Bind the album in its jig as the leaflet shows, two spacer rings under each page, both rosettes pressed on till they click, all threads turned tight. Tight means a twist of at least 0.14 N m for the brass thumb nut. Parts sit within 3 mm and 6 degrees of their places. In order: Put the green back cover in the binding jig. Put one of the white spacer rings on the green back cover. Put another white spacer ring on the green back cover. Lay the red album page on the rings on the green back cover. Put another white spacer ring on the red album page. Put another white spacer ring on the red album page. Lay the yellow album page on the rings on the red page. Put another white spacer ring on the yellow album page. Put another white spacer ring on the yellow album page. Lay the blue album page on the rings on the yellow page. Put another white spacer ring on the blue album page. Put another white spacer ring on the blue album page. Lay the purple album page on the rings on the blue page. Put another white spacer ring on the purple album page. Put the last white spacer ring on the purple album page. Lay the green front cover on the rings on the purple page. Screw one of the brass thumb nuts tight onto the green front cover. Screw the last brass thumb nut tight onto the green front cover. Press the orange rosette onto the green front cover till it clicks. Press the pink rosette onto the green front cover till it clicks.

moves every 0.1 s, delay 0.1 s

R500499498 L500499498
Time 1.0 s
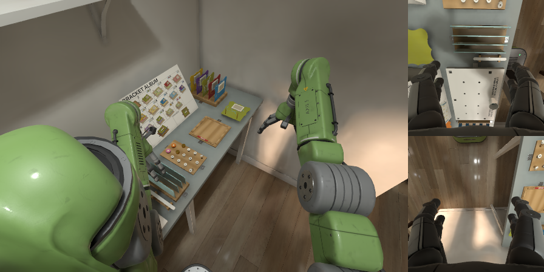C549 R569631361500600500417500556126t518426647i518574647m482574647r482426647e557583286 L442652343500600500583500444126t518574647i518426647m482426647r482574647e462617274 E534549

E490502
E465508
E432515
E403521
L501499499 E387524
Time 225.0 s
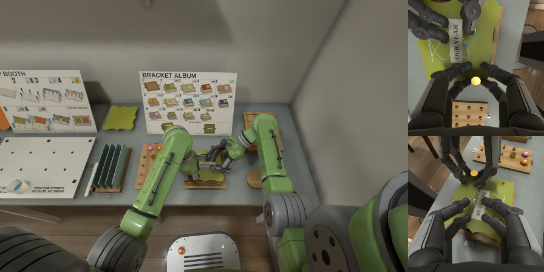C557 R508677329433571477466499594020t519482647i518518647m482518647r482482646e547617268 L487679319513599500493501400013t518515647i518485647m482484648r482517647e451623247 E495557

L497502493499559499500m500504499
L496502494499560500500m500505499r500494498
Rm500501500 L495502495499560500500r500494498
L494502495499560500500m500505499
L493502497499560500500m500506498r500493498
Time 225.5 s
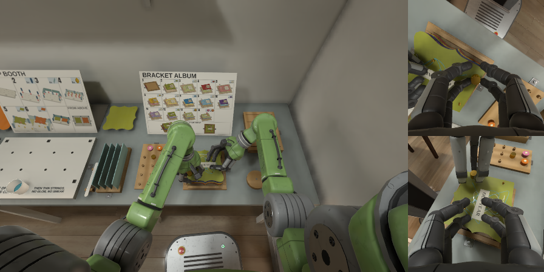C557 R508677329433571477466499594020t519482647i518518647m482518646r482482646e547617268 L485679316505599488408500461013t518515647i518485647m482484648r482516648e453624252 E495557

L492502498499560500500
L492502500499560500500m500507498r500493497
L492502502499560501500r500493497
Rm500501501r500500501 L493502503500559501500m500508498
L494502505500559500500m500509497r500492497
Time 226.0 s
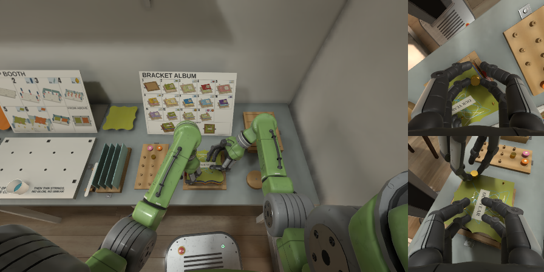C557 R508677329433571476466499594020t519482647i518518647m482518646r482482646e547617268 L480679316491599490424500565013t518515647i518485647m482483647r482515647e454628254 E495557

L495502506499560501500m500509497
L496501507500560501500m500510497r500492497
Rr500500501 L498501507500560501500
L500501507500560501500t500503500i500497500m500507497r500495497
L502501507500560500500t500508500i500492500m500501497r500500497
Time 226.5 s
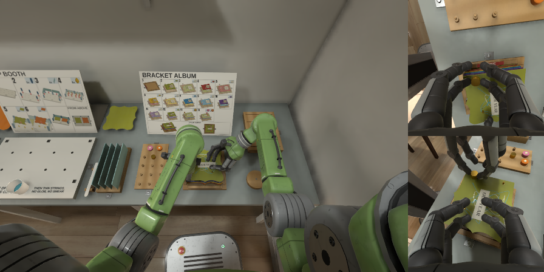C557 R508677329433571477466499594020t519482647i518518647m482518646r482482646e547617268 L479679321487599505535500594014t518515647i518485647m482484647r482516647e454637252 E495557

L503501506500554500500i500493500m500500497r500501497
L503500504501532500500m500499498r500501498
L501500501501511500500m500498500r500501499
Lm500497500r500502500
Lm500497501r500503502
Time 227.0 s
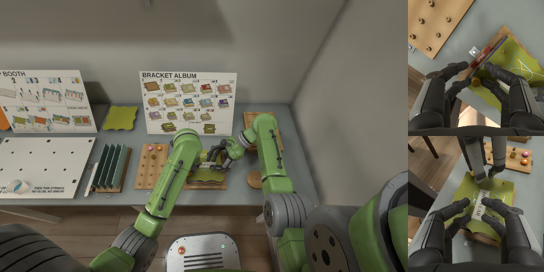C557 R508677329433571476466499594020t519482647i518518647m482518646r482482646e547617268 L480679323491599511577500564028t518522647i518478647m482482645r482519644e453640250 E495557

L500499500500497500500m500496502r500503502
L498498498500478500500
L497497495500457500500
Rm500501501r500499501 L497498494500446500500
L498499493500444500500
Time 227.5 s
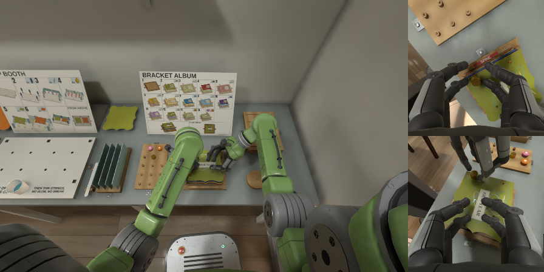C557 R508677329433571476466499594020t519482647i518518647m482518646r482482646e547617268 L479678321487599507543500590028t518522647i518478647m482478647r482522646e454638251 E495557

L499500493500444500500
L501500493500444500500
L502500493500443500500
L504500494500443500500
L505500495500444500500
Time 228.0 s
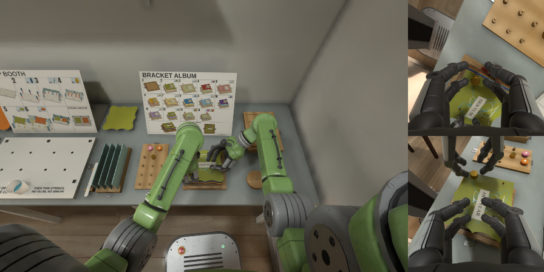C557 R508677329433571476466499594020t519482647i518518647m482518647r482482647e547617268 L480678317488599492442499581028t518522647i518478647m482478647r482522646e455629253 E495557

L506500496500444499500
L506500497500444499500
L507500499500444500500e498492499
L507500500500444500500e497495498
L507500501500444500500e497496495
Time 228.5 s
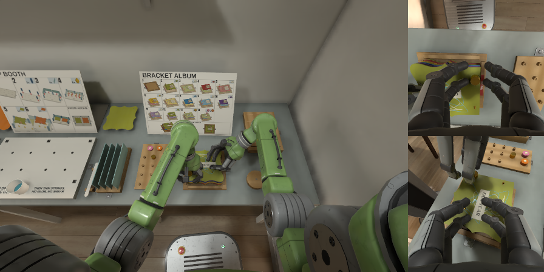C557 R508677329433571476466499594020t519482647i518518647m482518647r482482647e547617268 L484679315501599486401500489028t518522647i518478647m482478647r482522646e454623253 E495557

Re500506499 L506500503500444500500
Rm500502501 L506500504500444499500
L505500506500444499500
L503500507500444500500
L501500507500444500500
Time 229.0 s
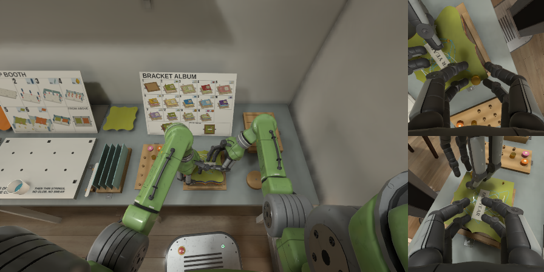C557 R508678329433571477466499594020t519482647i518518647m482518647r482482647e547619268 L487679318513599494461500408028t518522647i518478647m482478647r482522646e452621250 E495557

L500500507501444500500
L499500507501444500500
L498500506500444500500e498501493
L496500505500444500500e499503494
L495501505500444500500t500497500i500503500m500502500r500498500e499500496
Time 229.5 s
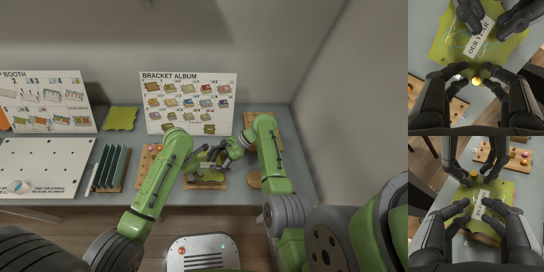C557 R508677329433571477466499594020t519482647i518518647m482518647r482482647e547618268 L486679322511599508561500421028t518522647i518478647m482478647r482522646e451619246 E495557

L494501504501443500500t500494500i500505500m500505500r500496500e500501498
Rm500503501 L494502503500446500500t500494500i500505500r500496500e501502500
L496501501500465500500t500495500i500505500m500505500r500496500e501501501
Lt500499500i500501500m500501500r500499500e501500500
Lt500495497i500507497m500507497r500493497
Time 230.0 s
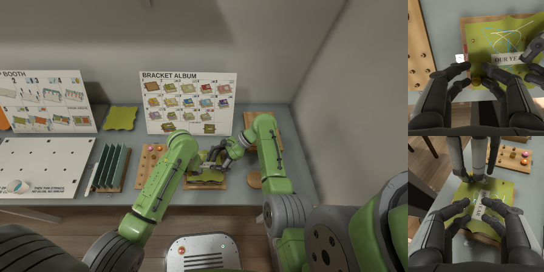C557 R508677329433571477466499594020t519482647i518518647m482518647r482482647e547618268 L483679323501599514600499493015t518515647i518484647m482483647r482519647e451619245 E495557

Lt500490495i500515494m500515494r500485494
Lt500487494i500519491m500519491r500480491
Li500513494m500518492r500481492
L500500500500501500500t500496498i500506497m500516493r500483493
L503500500500520500500t500503502i500496502m500506498r500493498
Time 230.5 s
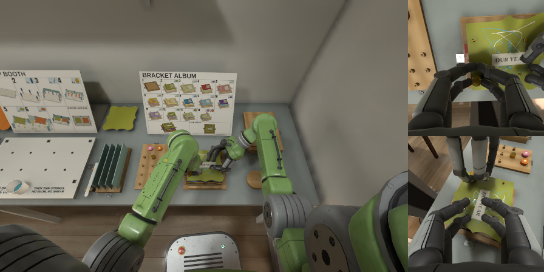C557 R508677329433571477466499594020t519482647i518518647m482518647r482482647e547618268 L483679323501599514600500493000t518507643i518495642m482486645r482517645e451619245 E495557

L506500499500543500500t500507503i500492504m500501500r500497500
L507500497500556500500t500506502i500493503
L506500495500557500500t500499499i500501499m500507497r500492497
L504500496500539500500t500492497i500510495m500515494r500485494
L501500499500516500500t500488494i500517491m500522490r500478490
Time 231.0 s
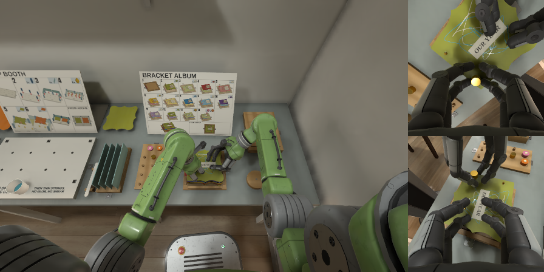C557 R508677329433571477466499594020t519482647i518518647m482518647r482482647e547618268 L486679322511599509563500422004t518511644i518491644m482484646r482517646e451621245 E495557

Lt500490495m500522490
Lt500497499i500504498m500515494r500485494
Rr500498502 Lt500505502i500494503m500504499r500495499
Lt500507503i500491504m500501500r500498500
L502500499500513500500
L503500496500537500500t500498499i500502499m500509497r500490497
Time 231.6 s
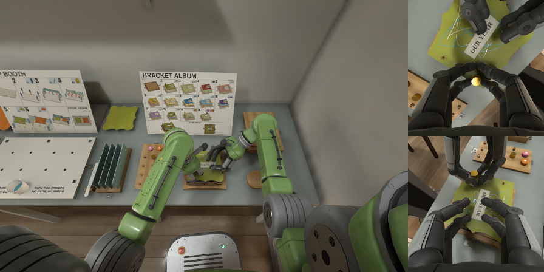C557 R508677329433571477466499594020t519482647i518518647m482518647r482482647e547618268 L486679322511599508558500418004t518511645i518491644m482484646r482517646e451621245 E495557

L502500493500553500500t500491496i500513494m500517493r500483493
L501500493500558500500t500488494i500517491m500522490r500479490
Rr500497501 L500500494499546500500t500492496i500512494m500521490r500481491
L501500497499523500500t500497499i500504498m500516493r500486494
L501500499t500505502i500494503m500505498r500496499
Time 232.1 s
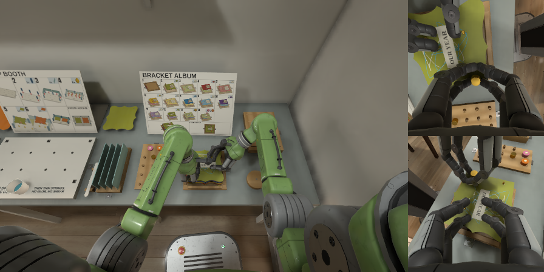C557 R508677329434571476466499594020t519482647i518518647m482518647r482482647e547618268 L487679318514599497478500402000t518507643i518496641m482485646r482515645e452622248 E495557

Lt500507503i500491504m500502500r500499500
hold
Lt500497499i500503498m500511496r500490496
Lt500490496i500513494m500518493r500483493e499505499
L500500498500513500500t500486494i500519491m500524489r500478490
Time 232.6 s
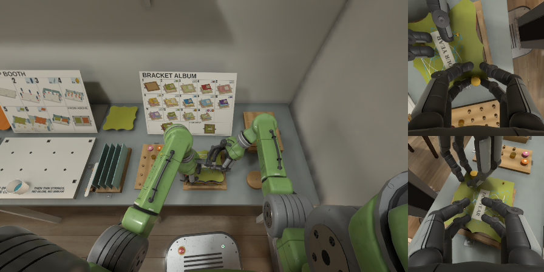C557 R508677329433571476466499594020t519482647i518518647m482518647r482482647e547618268 L487679318513599496472500404008t518512645i518489644m482484646r482516646e452622249 E495557

L498500495500537500500t500491496i500512494m500522490
L497500494500553500500t500499499i500502499m500513494r500488495
L495500494500558500500t500508503i500489505m500502501r500499501
L496500495499546500500t500508503
L498500497499523500500r500498502
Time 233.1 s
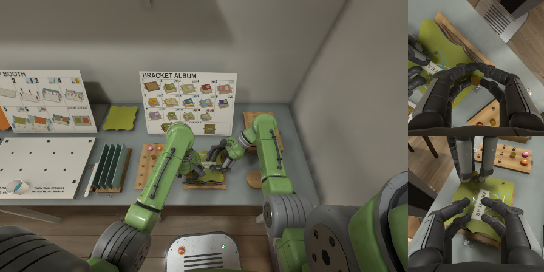C557 R508677329433571476466499594020t519482647i518518647m482518647r482482647e547618268 L486679316508599489418500443000t518509644i518493643m482484646r482516646e453624251 E495557

Lt500502501m500504500
Lr500496500
Lt500499500i500501500m500505499r500495498
Lt500499500i500501500
Rm500504501 Lr500494498
L499501499500511500500m500506498
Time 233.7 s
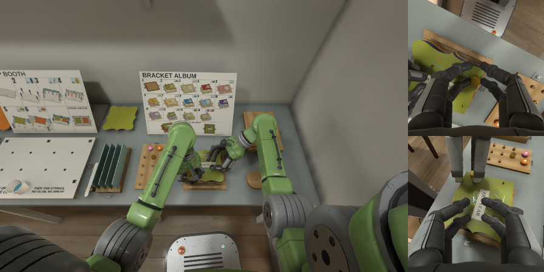C557 R508677329433571476466499594020t519482647i518518647m482518647r482482646e547618268 L485679315506599487408500461012t518514646i518486646m482483648r482517648e453624252 E495557

L495501499500534500500
L493501499500552501500m500507498r500493497
L492501500500558501500
L494501500499547500500r500493497
L496501500499525500500r500492497
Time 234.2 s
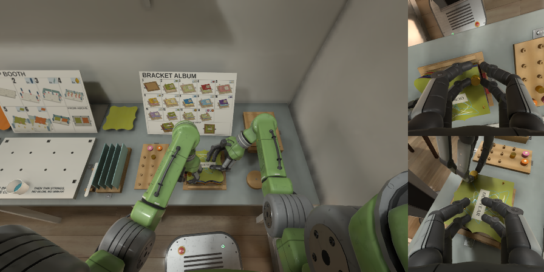C557 R508677329433571476466499594020t519482647i518518647m482518646r482482646e547618268 L482679315495599487406500535012t518514646i518486646m482484647r482516647e454626253 E495557

L498501500500507501500m500508497
hold
Lm500509497r500491497
Lt500504500i500496500m500505497r500495497
Rr500497502 Lt500509501i500491501m500500498r500501498
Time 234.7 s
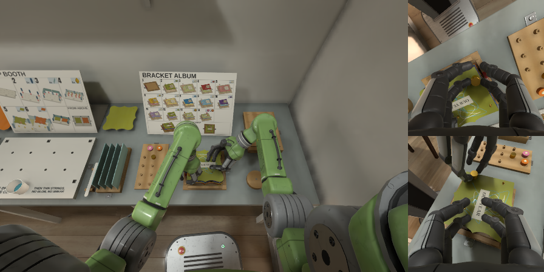C557 R508677329433571476466499594020t519482647i518518647m482518646r482482646e547618268 L481679316493599488412500547012t518514646i518486646m482483647r482516647e454627254 E495557

Lt500508500i500492500m500499498r500502498
Lm500499499r500503499
Lm500498499r500503500
Lm500498500r500504501
Rm500503501 Lm500498500r500504501
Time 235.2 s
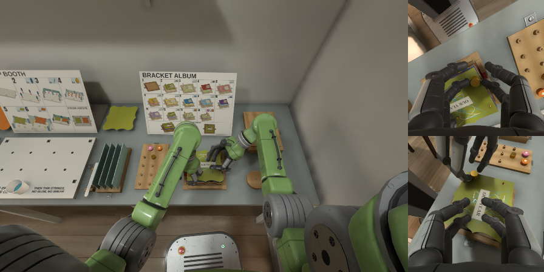C557 R508677329433571476466499594020t519482647i518518647m482518646r482482647e547618268 L481679315493599488412500547029t518523646i518478646m482481645r482519645e454627254 E495557

Lm500497501r500503501
Rr500496502
hold
Lm500499501
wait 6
Rr500495502
hold
hold
hold
hold
hold
Rm500502502
hold
hold
Rm500503501 Lm500498500
Lm500498501
hold
Rm500504501
hold
hold
Rr500496501
hold
Rm500504501
hold
hold
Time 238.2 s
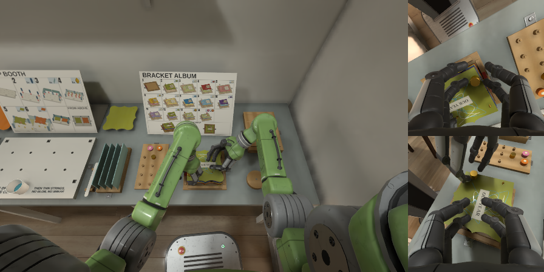C557 R508677329433571477466499594020t519482647i518518647m482518646r482482646e547618268 L481679315493599488412500547029t518523646i518477646m482478647r482523646e454627253 E495557

hold
Rr500496502
L500498500
L500490500
L498484501500496500500t500501500i500499500r500501500
Re500503499 L491487507500484500500m500500499e498484504
Rm500505501 L484494513500472500500
Rr500496502 L478498516500464500500
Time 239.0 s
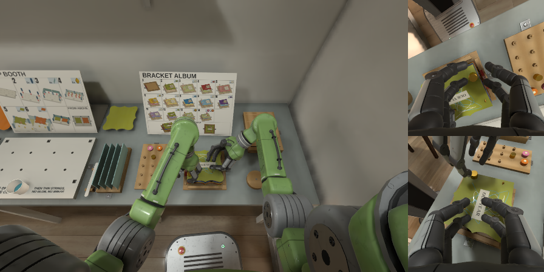C557 R508678329433571476466499594020t519482647i518518647m482518647r482482646e547620268 L478675318495599487405500532031t518524646i518477646m482476647r482523646e454623255 E495557

Rm500504501 L475500518500459500500
L475499519500456500500
L475499519500456500500
L474499519501457500500
L474500519501457501500
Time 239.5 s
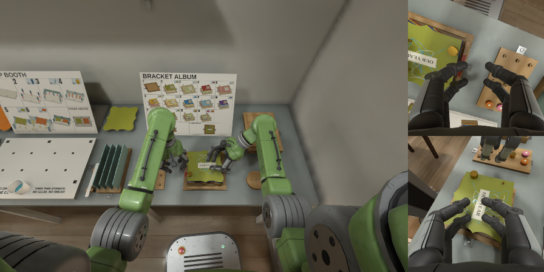C557 R508678329433571476466499594020t519482647i518518647m482519646r482482646e547620268 L467675326506599486407500462031t518524646i518477646m482476646r482523646e451619259 E495557

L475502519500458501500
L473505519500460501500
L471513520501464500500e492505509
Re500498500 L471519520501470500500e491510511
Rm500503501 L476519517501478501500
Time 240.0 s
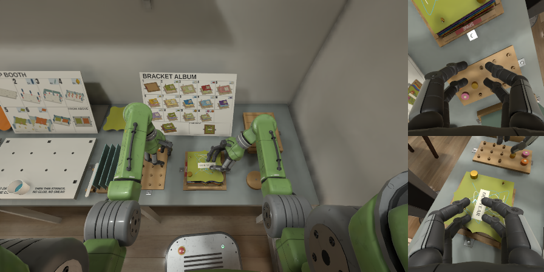C557 R508678329433571477466499594020t519482647i518518647m482519646r482482646e547620268 L452677337513599494460500408031t518524646i518477646m482476646r482523646e447617265 E495557

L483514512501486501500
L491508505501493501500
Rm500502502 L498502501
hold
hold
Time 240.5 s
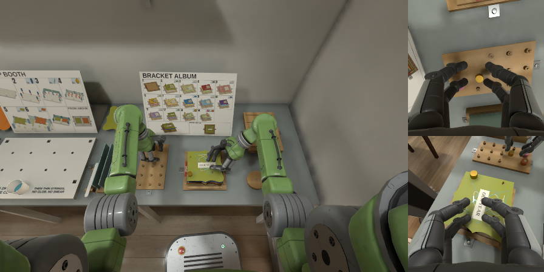C557 R508677329433571476466499594020t519482647i518518647m482519647r482482646e547618268 L444683343514599497483500401031t518524646i518477646m482476646r482523646e444620268 E495557

Rr500496502
hold
Rm500503501 L499500499500495500500
L497499499500485500500
L495498499500474500500
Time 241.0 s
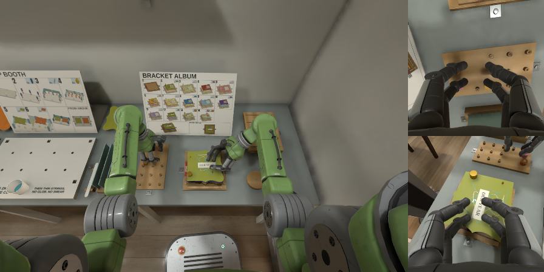C557 R508677329433571477466499594020t519482647i518518647m482518647r482481647e547618268 L444683343514599499493500400031t518524646i518477646m482476646r482523646e444620267 E495557

L494497499500465500500
L493497499500460500500
L492497499500458500500
L492497499500458500500
Rm500503500 L493497499500459500500
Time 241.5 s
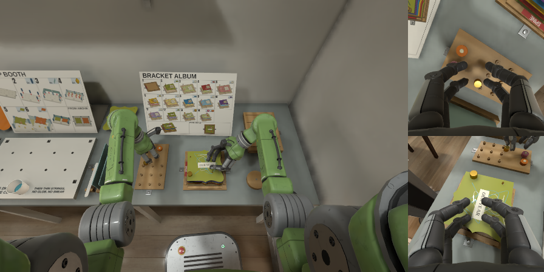C557 R508677329433571477466499594020t519482647i518518647m482518647r482482647e547618268 L440682343512599507555500417031t518524646i518477646m482476646r482523646e444618263 E495557

L493497499500459500500
L492497499500458501500
L492499498500458501500
Rm500501501 L491502497501459500500
L491505496501464500500
